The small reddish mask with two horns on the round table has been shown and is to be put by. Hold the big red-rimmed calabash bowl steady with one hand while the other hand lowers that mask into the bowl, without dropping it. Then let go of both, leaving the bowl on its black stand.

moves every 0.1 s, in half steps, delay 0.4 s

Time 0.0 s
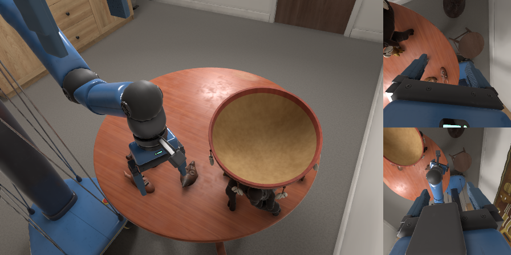C546 R467537326500600500447500415094e392504338 L472638336502599488414495450094e417607395

hold
R509508502500502497500 L491506511498500499500
R522524505499504494500 L477518528497500497500
R538544507498508493500 L465532546495500496500
R552560509497514487500e526552506 L455544559497500495470
R554564510497514487500e526568506 L456546557497498497500
R541550507498510490500e525580504 L464534545
R532542505498508490500e517558504 L470528535500496500500
R529540503499508492460 L469528532500496500500
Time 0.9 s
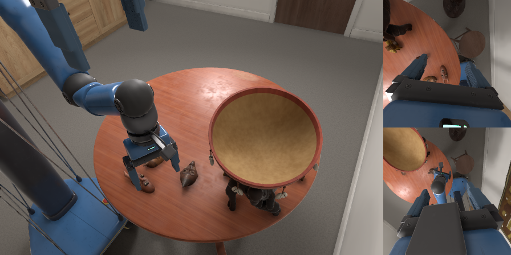C546 R473545327505600499443502418094e394510338 L467643343504599485413496450087e412615401

R533552506499510489460 L464538538494494498500
R544566512500512484460 L459552547486490492500
R547582518498514483500 L457566553482488488500
R546582519499516482467 L459572551480486486500
R542586518502516481500 L461574548480486486500
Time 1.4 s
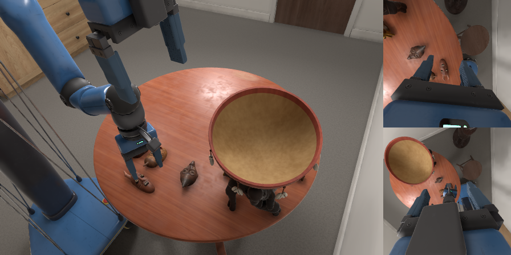C546 R483558329513599496436505423094e399524340 L458652354506599484415496448064e400626413

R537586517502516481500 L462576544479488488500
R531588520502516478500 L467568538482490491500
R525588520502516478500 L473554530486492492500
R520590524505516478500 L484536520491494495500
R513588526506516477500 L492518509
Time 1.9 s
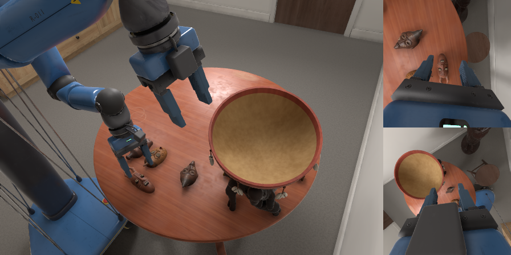C546 R496582333529596493427517434053e402546343 L446672369520592467422495438064e377636435

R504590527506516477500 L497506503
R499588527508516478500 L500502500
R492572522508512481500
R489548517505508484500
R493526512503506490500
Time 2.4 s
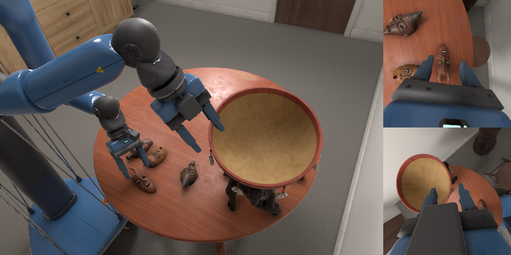C546 R501606340547588490423535447053e398574347 L441683375526588460425493435064e362637446

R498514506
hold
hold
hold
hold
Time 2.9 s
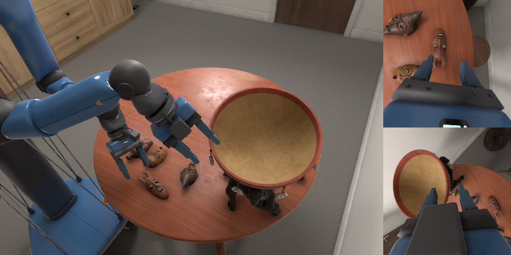C546 R500621344558581490424549456053e389594350 L441683375526588460425493435064e362637446

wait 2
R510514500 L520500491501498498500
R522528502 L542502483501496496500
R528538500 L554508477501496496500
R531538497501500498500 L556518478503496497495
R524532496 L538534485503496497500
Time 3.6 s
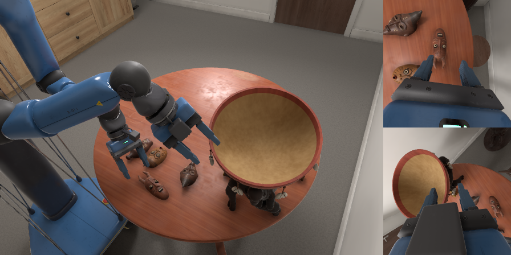C546 R500621344558581490424548456053e389594350 L441683375526588460425493435064e362637446

R517524498500498500476 L518550491501498496500
R514520499 L505548494500498497500
R511518499 L503536497
R507510498 L501528498
L501524498
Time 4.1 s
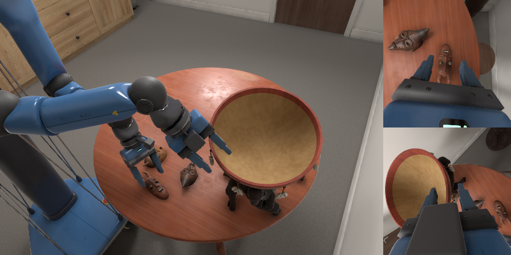C546 R507631344558581490424549457053e393587350 L454688369530588463427496432064e372637439

L501516498
hold
hold
R499498502 L497500500
hold
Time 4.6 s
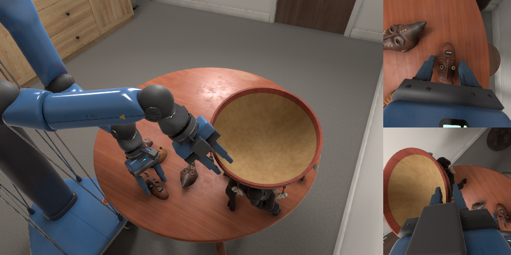C546 R509635344558581490425548456029e396581349 L455697369532587463428497431059e373637438

L500500500
R500500500500500500496 L500500500500500500496
hold
hold
hold
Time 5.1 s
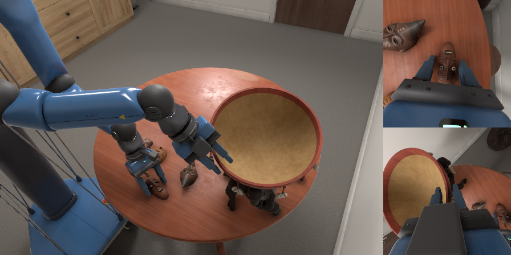C546 R510635344558581490425549456029e396581350 L455699368532587463428497431059e373637438

hold
R500500500500500500496 L500498500500500500496
hold
R500498500500500500496 L500500500500500500496
hold
R497500500500500500496 L500500500500500500496
hold
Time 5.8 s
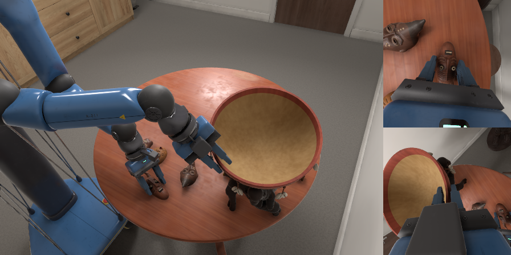C546 R510635344558581490425549456021e396580350 L455699368532587463428497431051e373637438

R500498500501500498496
hold
hold
L500496500
L499482502
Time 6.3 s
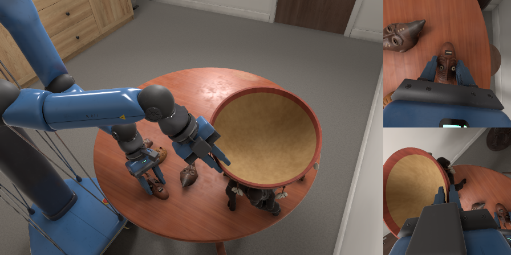C546 R509635344557581490424548456015e396581350 L455699368532587463428497431047e373637438

R502496501500500497506 L496464505
L493448505
L493440505
L495446506
L496460505
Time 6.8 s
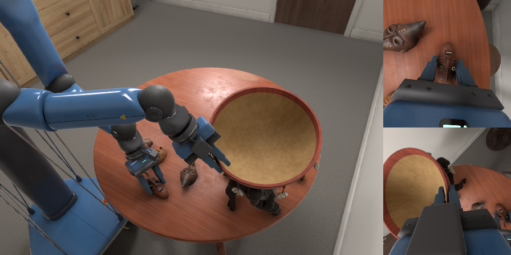C546 R509635343557582490424548456014e396580350 L455698368531587463428497431047e373637438

L497478503
L499490502
hold
hold
hold
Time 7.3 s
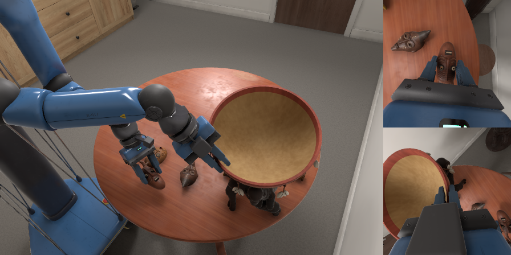C546 R509635343557581489424548456014e396580350 L454684370532587463428497431047e371637439

hold
L510464513500498500504
L521430528
L526412534
L530406537500498500500
L532404536
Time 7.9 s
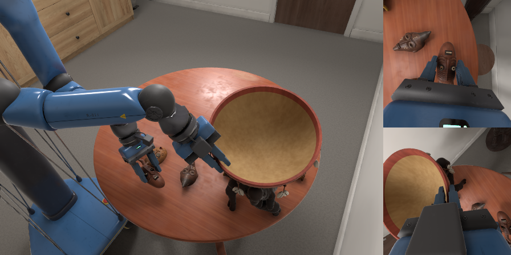C546 R509635343557581489424548456014e396580350 L454682370531587463428497431047e371637439

L531404538500498500500
L531404538
L532404536502498501500
L532402536
L535404533500496500500
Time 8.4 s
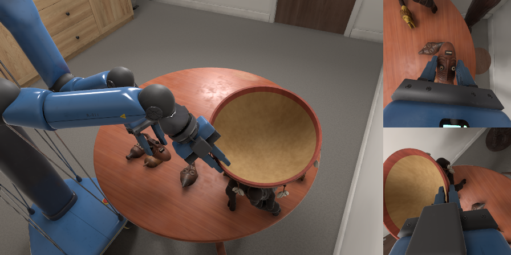C546 R509635343557581489424548456014e396580350 L462657380532587463429497430046e377637437

L546406522497496495500
L558408511493496487500
L567412503491496485500
L571414498493496487500
L573418492495496491500
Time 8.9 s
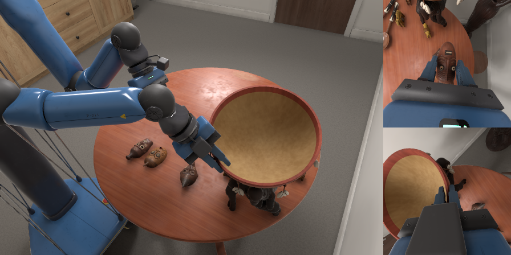C546 R509635343557581489424548456014e396580350 L472631389534587464431497428046e394633432

L577428485497496495504
L581448473502498501500
L583468461505500509500
L576492451509500515500
L572510443510500516500
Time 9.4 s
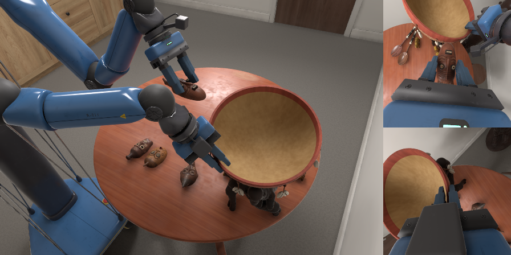C546 R509635343557581489424548456014e396580350 L492607388544581460433499426045e415623427

L574514437
L577516436502500501500
L573532441
L566552448
L548576459
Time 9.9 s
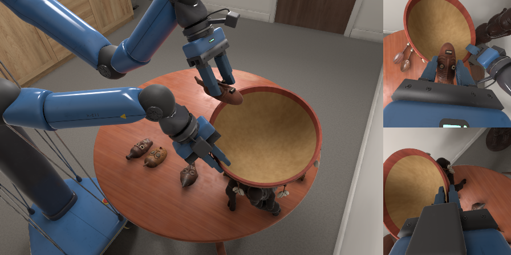C546 R510635343557581490424548456013e396580350 L514603375534587466433497425045e434604418

L531592471500500497504
L515594484
L504556495
L499518502
L497502500
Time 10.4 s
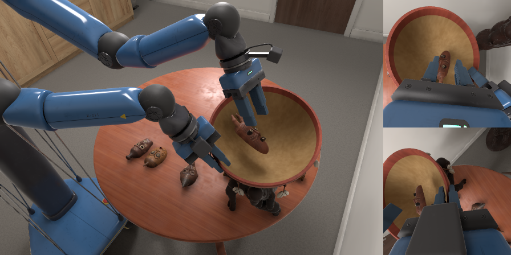C546 R510635343557581490424548456014e396580350 L531618361534588466433497425039e442591411

L497502500500500500504
L497500500500500500504
L499500502500500500504
R499498502500500500500 L500498500500500500504
L498498499500500500504
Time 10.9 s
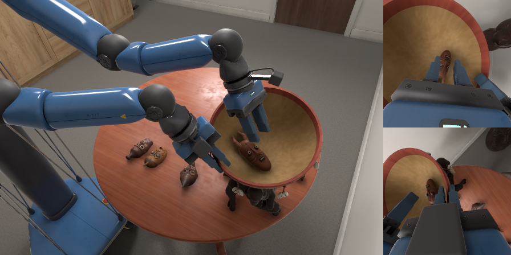C546 R509635343557581489424548456014e396580350 L533628359535587466433497425031e441592410

R500498500 L497498500500500500504
L499498502500500500504
L499498502500500500504
L497498500500500500504
L497498500500500500504
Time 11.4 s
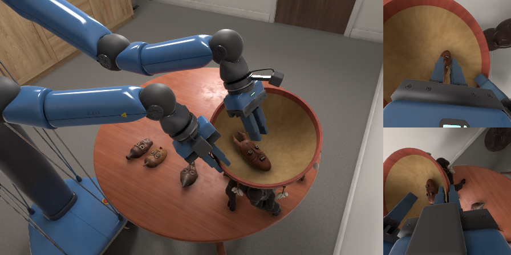C546 R509635343556582489423547456014e397579350 L533628359534587466433497425016e441592410

L500498500500500500504
R499498502500500497506 L500498500500500500540
L497498500500500500540
L497498500500500500540
L497498500500500500540
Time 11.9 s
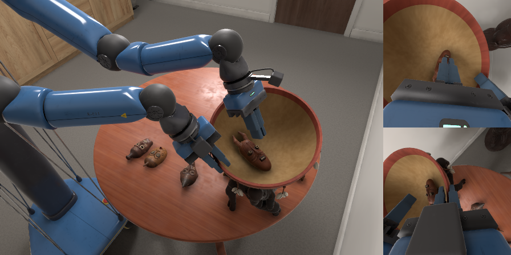C546 R509635343556582489423547456013e397579350 L533628359534588466433497425001e441592410

R502496501 L499498502498500499540
L499498502498500499527
hold
hold
hold
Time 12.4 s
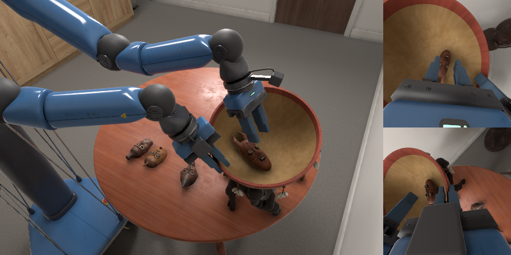C546 R509636343556582488423547456013e396580350 L533628359534588466433497425035e441592410

hold
L498508499503504500500
L499528502510512498500
L497546503515518497500
L497556503517522498500
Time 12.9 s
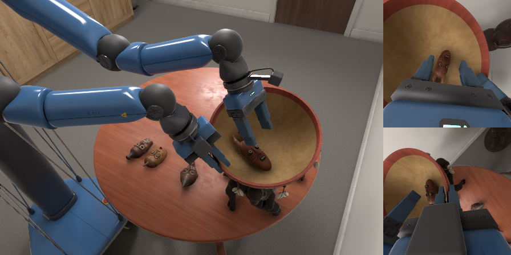C546 R509635343556582488423546456013e397579350 L533628359534587465433497425062e441593411

L499556502513518497500
L499546502507508498500
L497534500
L497526500
L497522500
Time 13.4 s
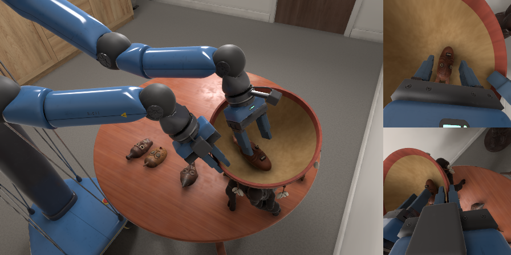C546 R509635343556582488423547456013e397579350 L533639360531590470423506436062e441591409

L499512502
L500504500
hold
hold
hold
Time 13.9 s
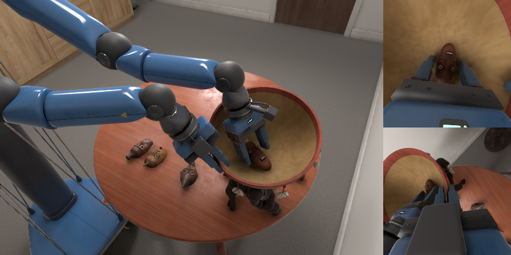C546 R509635343556582488423547456013e397579350 L533648360531591472422507438062e441591409

hold
hold
L496496502
hold
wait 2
L499498502500502500495
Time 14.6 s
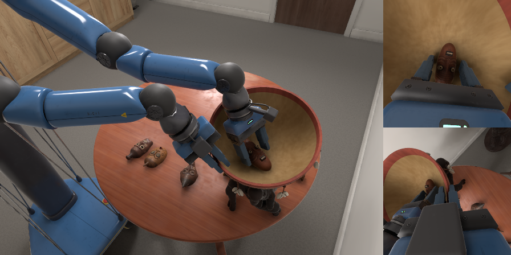C546 R509635343556582488423547456013e397579350 L533648360531591472422507437062e441590409

hold
hold
hold
L500498500500500500495
hold
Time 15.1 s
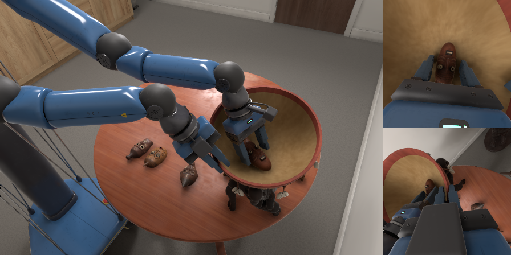C546 R509635343556582488423547456013e397579350 L533648360531591471422507438062e441591409

L497498500500500500495
L497498500
L497498500500500500495
hold
L500492500498500499495
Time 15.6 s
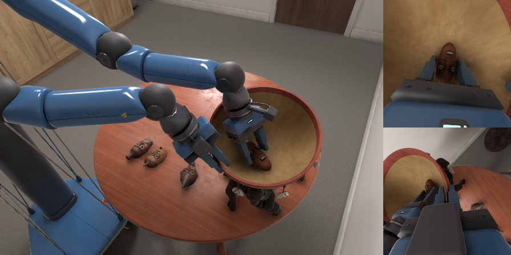C546 R509635343556582488423547456013e397579350 L533648360531591471422507438048e441590409

L499476502
L500458503
L500442503
L499432504
L499426504
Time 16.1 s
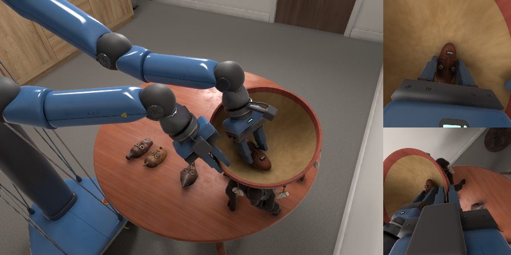C546 R509635343556582488423547456013e397579350 L533647360531590471422507438047e441591409

L500424503
L500422503
L500428503
L500438503
L500452503
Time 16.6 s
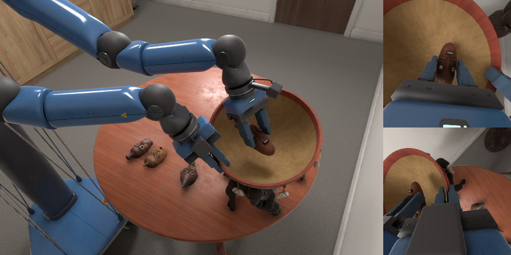C546 R509635343556582488423547456013e397579350 L533630361532590471422507438047e442590409

L499472502
L499488502
hold
hold
L500520497497494500500
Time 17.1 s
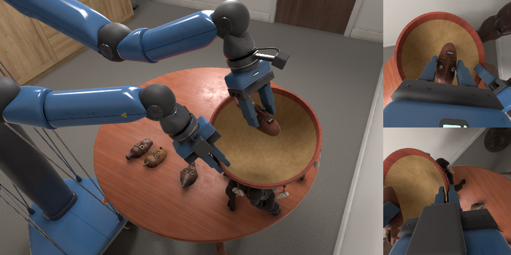C546 R509635343556582488423547456013e397579350 L533613361531590471422507438047e445584409

L501544496493488499500
L501562493488484498500
L501568493487482497500
L501572493487484497500
L501572493488486498504
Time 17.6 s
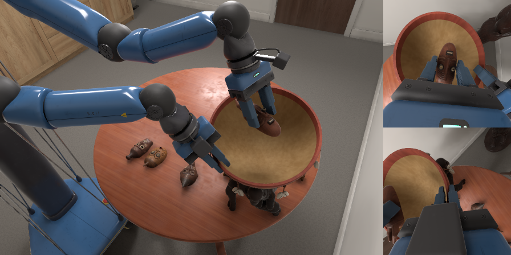C546 R509635343556582488423547456013e397579350 L534616361532590470424506436047e445584409

L502568494493492499500
L501560496
L500546497
L497532497
L498522499
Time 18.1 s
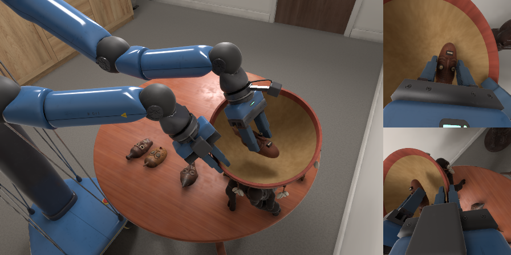C546 R509635343556582488423547456013e397579350 L534636359538586466434499425047e440594410

L498518499
L498512499
hold
hold
L499504502500500500514
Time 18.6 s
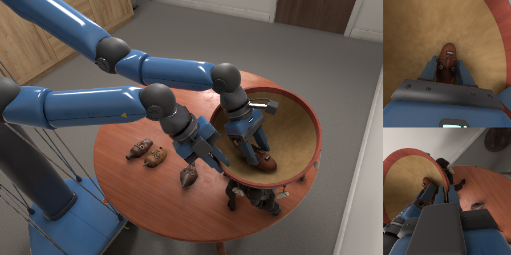C546 R509635343556582488423547456013e397579350 L535647358538586465434499425047e439595410

hold
hold
hold
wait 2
R499496502501498498524 L497492500
L496474502
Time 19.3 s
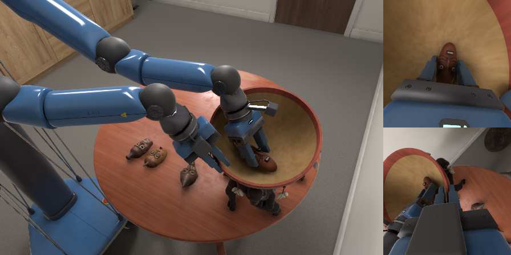C546 R509635343556582488423547456013e397579350 L535649358538586465434499425057e439594410

L495454503
L492430507
L491414508
R500502500501500498500 L490406510
L488400511
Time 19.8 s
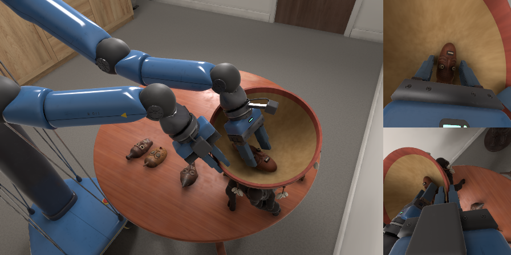C546 R509635343556582489423546456013e397579350 L534645358538586465434499425061e439595410

L483400517
R497496500 L476402524
R490486502 L465410536
R482474503 L459420544
R472464506 L458436546
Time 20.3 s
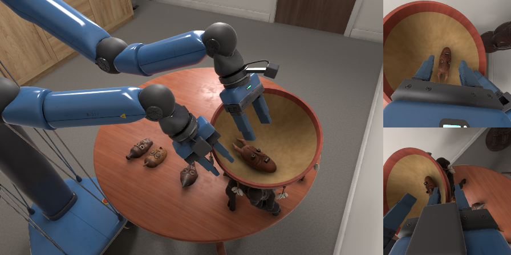C546 R509635343557582489424547456037e396579350 L532623360538586465434499425061e439595411

R467456506 L462454541
R461444507 L476478524
R457438506 L492494507
R462446505
R471460505
